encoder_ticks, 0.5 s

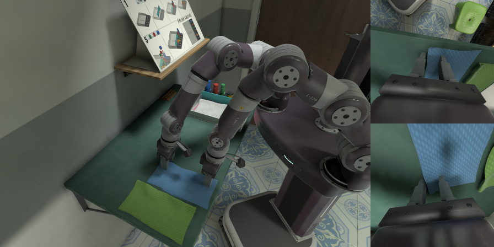R joints -8 42 21 83 -11 28 62, 531 -143 15, 13 -7 -99, 70 72 4, 34. L joints -32 39 12 109 -7 15 -6, 397 -15 16, 9 -2 -100, 70 71 5, 34. Torso joints 658. Base. Camera 619 441 704, -21 -74 -64, -96 29 -1
1957,2525,2286,2991,1926,2365,2749,34,1681,2488,2180,3290,1966,2223,1985,34,658,0,0,2048

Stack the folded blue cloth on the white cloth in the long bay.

1958,2529,2286,2988,1927,2364,2747,34,1682,2495,2182,3284,1966,2220,1984,34,658,0,0,2048
